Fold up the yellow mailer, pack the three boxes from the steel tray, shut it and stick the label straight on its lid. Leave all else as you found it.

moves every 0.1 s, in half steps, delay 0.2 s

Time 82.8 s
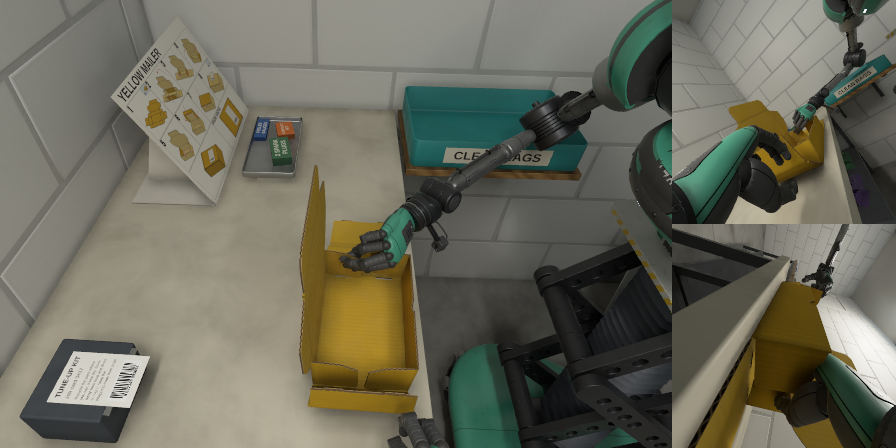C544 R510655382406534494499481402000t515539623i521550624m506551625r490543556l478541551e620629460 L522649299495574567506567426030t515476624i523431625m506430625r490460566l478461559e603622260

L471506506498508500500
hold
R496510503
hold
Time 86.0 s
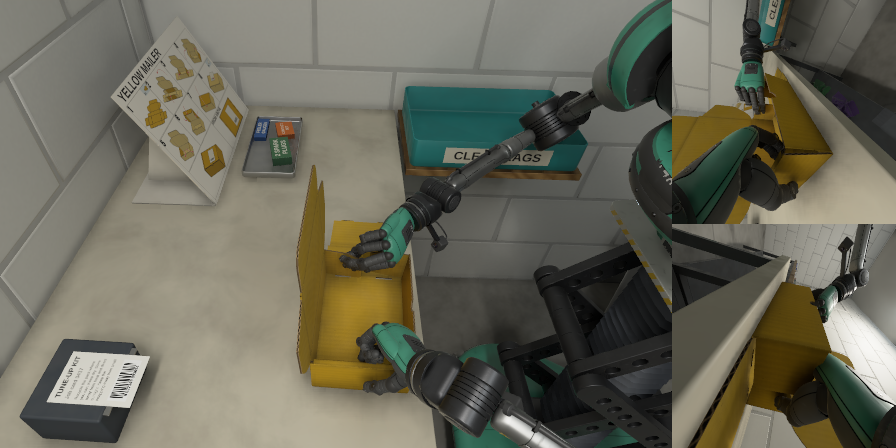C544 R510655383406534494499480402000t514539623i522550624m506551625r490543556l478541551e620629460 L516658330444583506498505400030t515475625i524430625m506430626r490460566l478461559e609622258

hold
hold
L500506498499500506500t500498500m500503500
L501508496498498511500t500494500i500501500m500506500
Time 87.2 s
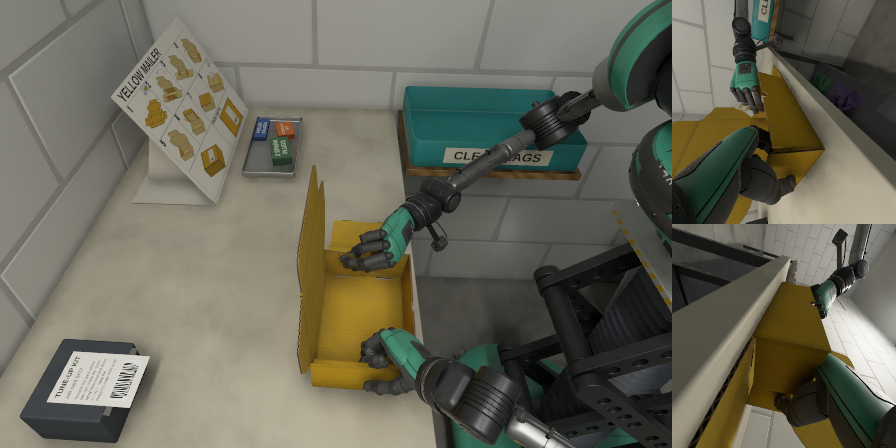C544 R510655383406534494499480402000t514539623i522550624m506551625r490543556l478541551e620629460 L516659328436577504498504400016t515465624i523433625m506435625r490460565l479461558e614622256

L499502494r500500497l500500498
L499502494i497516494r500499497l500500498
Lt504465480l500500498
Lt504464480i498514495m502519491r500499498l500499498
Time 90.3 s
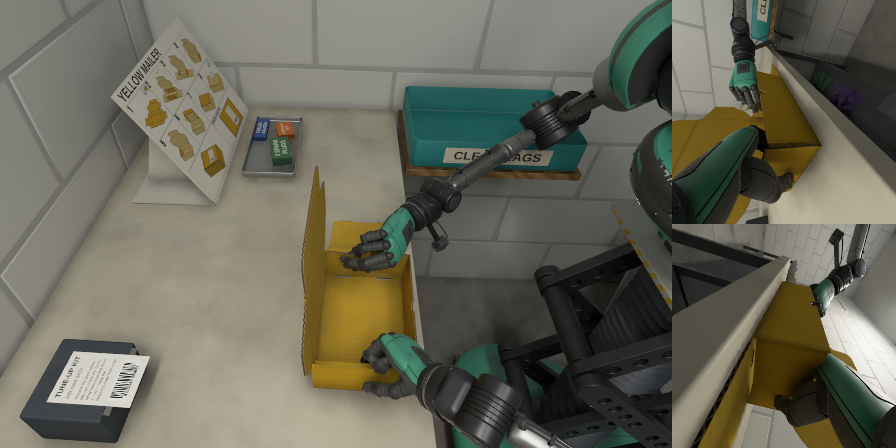C544 R510655383406534494499480402000t515538624i524549624m506551625r490543556l478541551e620629460 L516660327435576505498505400006t514462623i523441624m506441624r490456555l478458551e614622256

Rt500499500i500502500m500501500
Rt500498500i500502500m500502500
Rt500495500i500507500m500507499r500499502l500499501
Rt501488500i500513501m500515499l501497503
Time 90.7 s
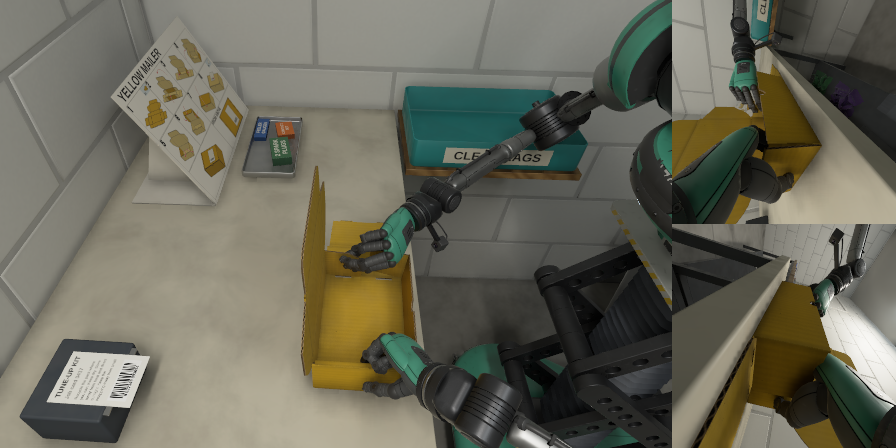C544 R510655383406534494499480402002t514535624i522552624m506554626r490543556l478541551e620629460 L516660327435576505498505400006t514462623i523441624m506441624r490456555l478458551e614622256

Rt501488500i501515501m500515499r500499505l500498505
Rt501493500i501511501m500510500r500499504
Rt500498501r500499507l500500503
Rl500501503
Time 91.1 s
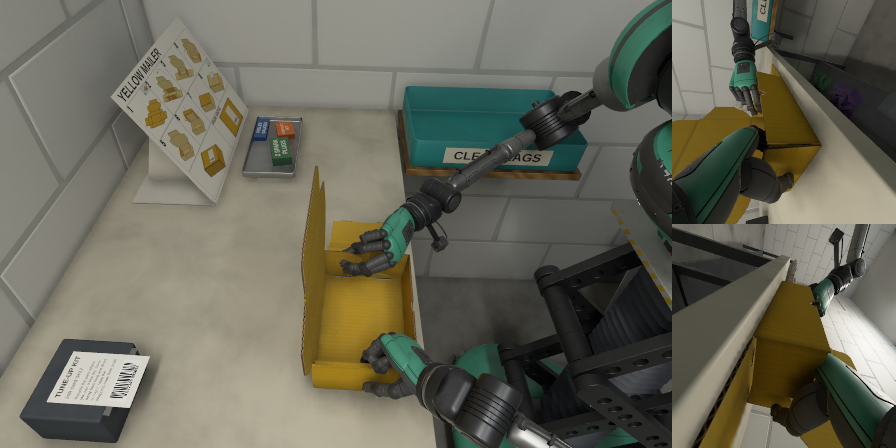C544 R510655383406534494499480402030t515524624i523568625m506569625r490541561l478539555e620629460 L516660327435576505498505400006t514462623i523441624m506441624r490456555l478458551e614622256

Rr500499504l500501503
Ri500501500l501500502
hold
Rl500499501
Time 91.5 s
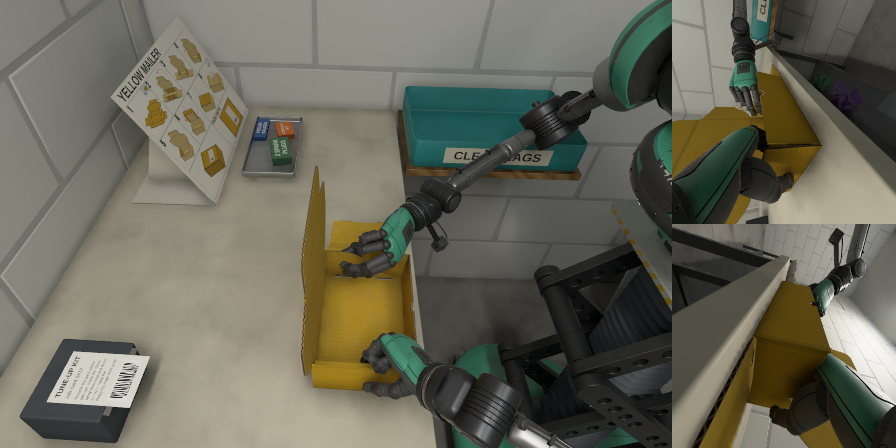C544 R510655383406534494499480402030t515524625i523569625m506570625r490540566l478539559e620629460 L516660327435576505498505400006t514462623i523441624m506441624r490456555l478458551e614622256

Rl500500501
Rl500500501
R505490503500500500500 Lt503482493i499505498m500509496r500501502
R522452506497500494500 Lt505469484i498512495m499516492l501500501
R527426515493500485500 Lt506463479i497515494m499519490
R525430524486498470500 Lt507463479i498515494r500501501
R516448530482496459500 Lm500520490l500500499
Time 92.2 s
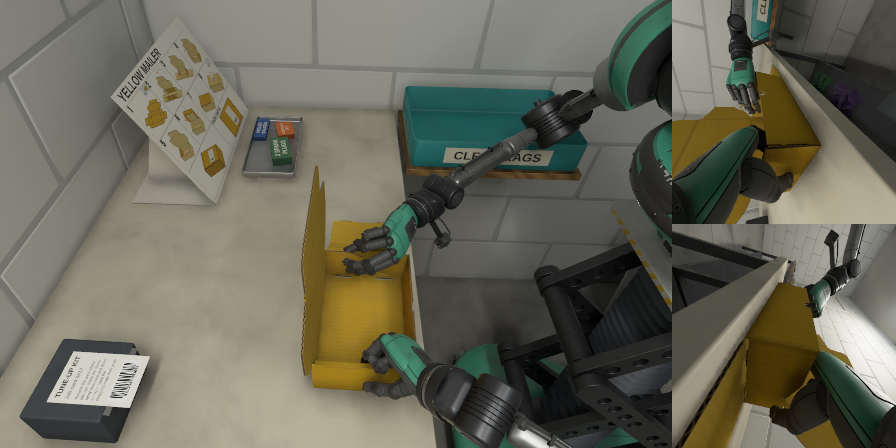C544 R513649383407536493499479402030t515524625i523569625m506570625r490540566l479539559e624628462 L516660327435575505498505400004t514461623i523443623m506442624r490456555l478458551e614622256

R508462531480496451500e477444549 Lt507464478i498515493
R506468531480496451500
R506470531478496451500
R506472531478496451500
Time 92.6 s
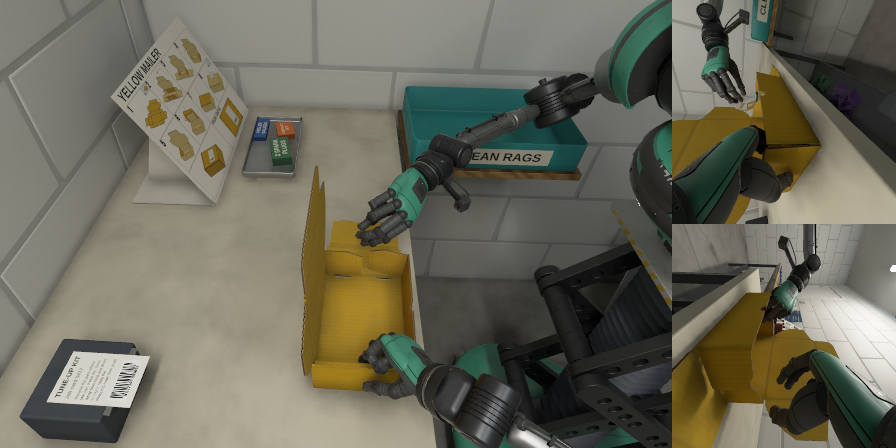C544 R518640389421560486493469405030t515524625i523569625m506570625r490540566l479539560e621618472 L516660327435576505498505400003t514461623i523443623m503442624r490456555l478458551e614622256

R506476531480496451500
R506482531482496450500
R508488531484494450500
R508502533486492450500
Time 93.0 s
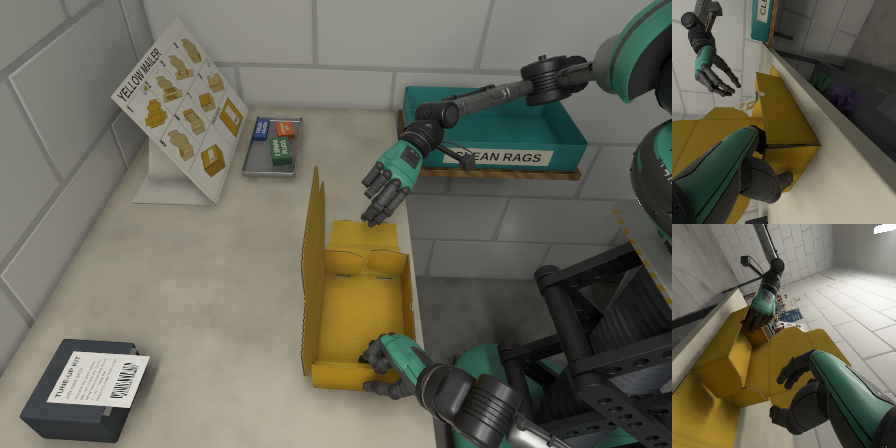C544 R521635395445580474484460410030t515524625i523569625m506570625r490540566l479539560e617611476 L516660327435576505498505400003t514461623i523443623m503442624r490456555l478459551e614622256

R509522535490488451500
R511542549490486459500 L500526498502500498500
R512556571486486472500 L499524496506500497500
R509564590479492488500 L499522494509500496500
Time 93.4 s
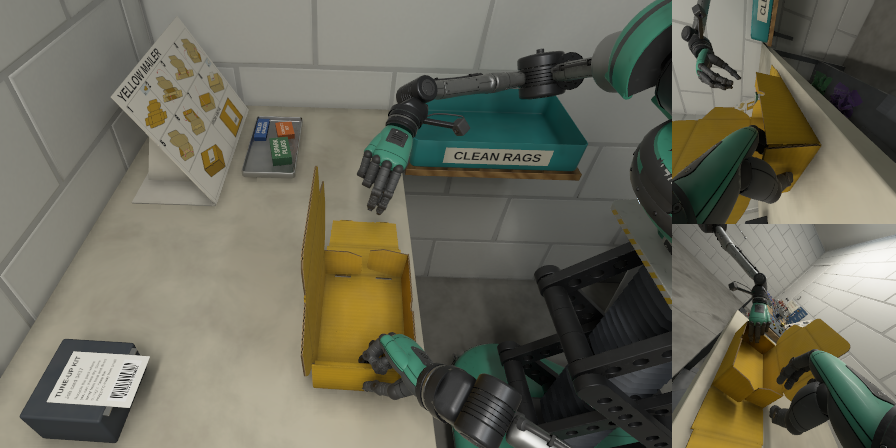C544 R525637402476590465476459412030t515524625i523569625m506570625r490540566l479539560e614610476 L516660327435576505498505400003t514461623i523443623m503442624r490456555l478459551e614622256

R506570595475496499500 L499522494512498498500
R503584579474500505500 L499520494512498498500
R501600549475500507500 L499518494512498498500
R500592510481500506500 L499518494510500498500
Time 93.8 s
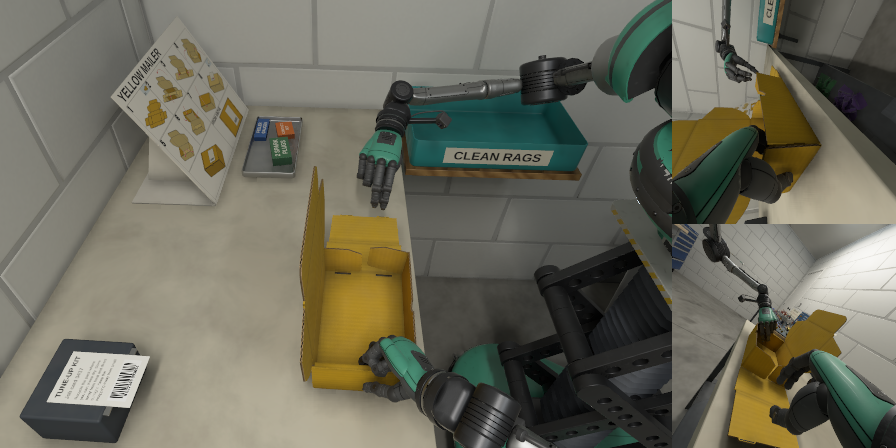C544 R527649419485585450478448418030t515524625i523569625m506570625r490540566l479539560e618615473 L516660327436576510498511401003t514461623i522443623m503442625r490456555l478459551e616622255

R495552476
R494516456
R496506448t500498500e497506494
R496504456e498504498 L498518498498500498500
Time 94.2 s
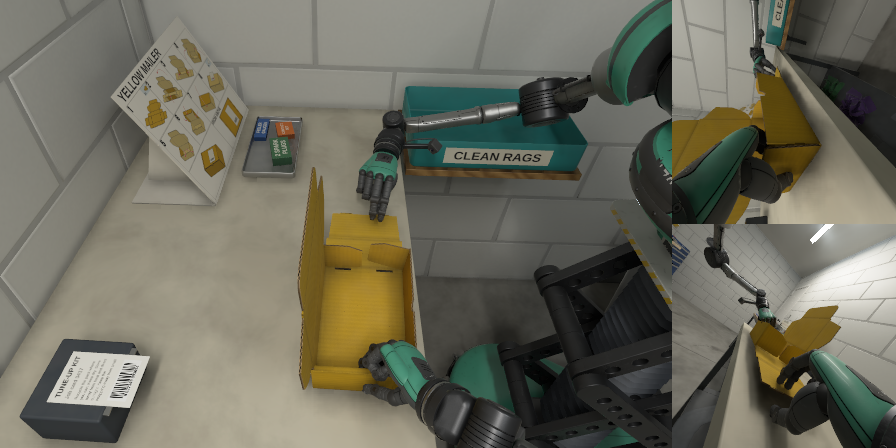C544 R527662419482579441480438424028t515526624i523569625m506570625r490540566l479539560e617622467 L516660326436575514498516401003t514461623i522443623m503442625r490456556l478459551e616622255

R495500474t500497500 L498520500493500497500
R495494487t500496500 L498520502489498498500
R498488492500500500500 L501522504489498498500
R494472491498500500500t501499500 L501524504489500498500
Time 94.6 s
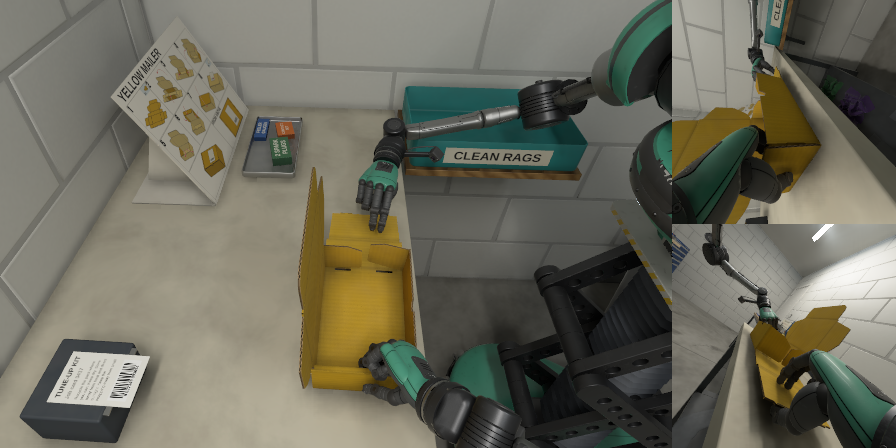C544 R527662413482579441479439424030t514525624i523569625m506570625r490540566l479539560e617622467 L516660326436576512498513401003t514461623i522443623m503442625r490456555l478459551e615622255

R489456488 L501524504487500498500
R483440475504498499500t501502500 L500526502490500500500
R478432457511494496500
R476430439519490494500
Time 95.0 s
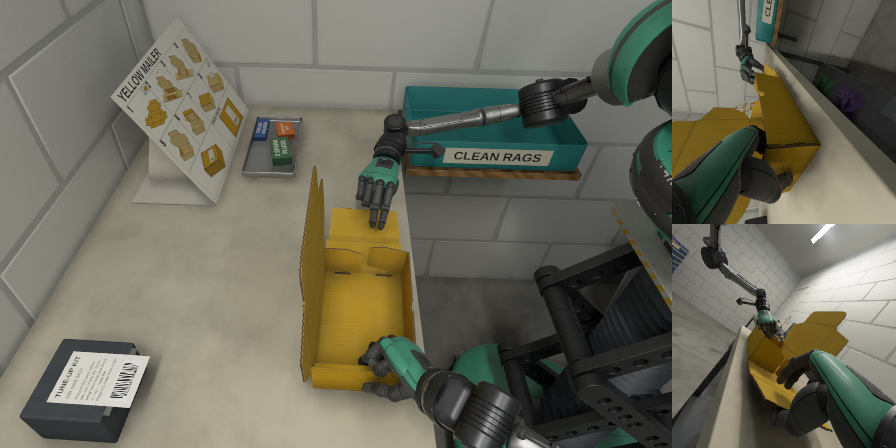C544 R526656411482579441480438424032t515522624i523569625m506570625r490540566l479539560e617621468 L516660327435576506498506400003t514461623i522443623m503442625r490456555l478459550e614622255

R474438428523484493500t500503500
R477448421522484496500
R479458421516486497500t500504500e436482476
R483470422506490499500t500504500e450492473
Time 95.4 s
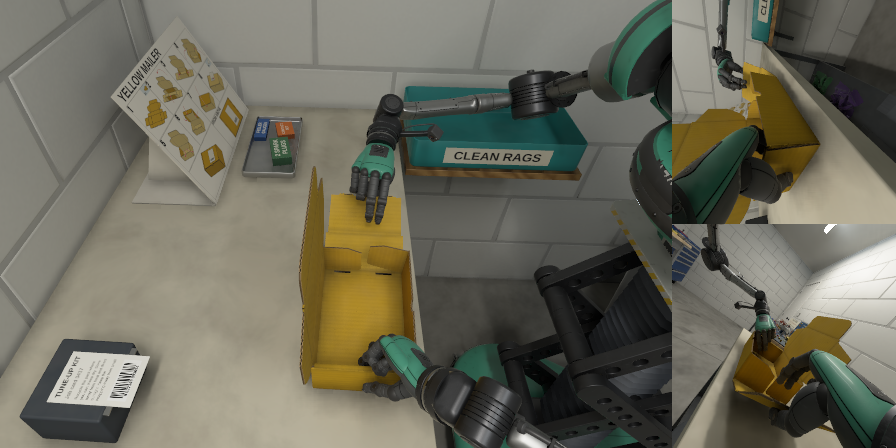C544 R521642398490587452485451414032t515522624i523569625m506570625r490540566l479539560e605616467 L516661326435576505498505400003t514462623i522444623m503444624r490457555l478459550e614622255

R484478426494496501500
R487490431482500501500t500505500
R489494443472500503500
R491506455470500504500t499508499
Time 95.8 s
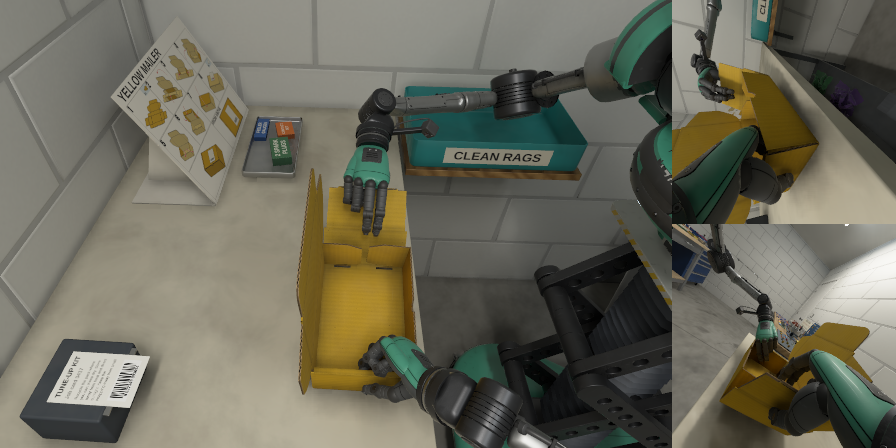C544 R519636383492586450489450414034t516521625i523569625m506570625r490540566l479539560e598617461 L516661327434575505498505400003t514462623i522444623m503444623r490457556l478459550e615622255

R494516458472500503500
R494526460482500501500t499511498l500499500
R495538454t500516498
R496552450502500498500t502523497
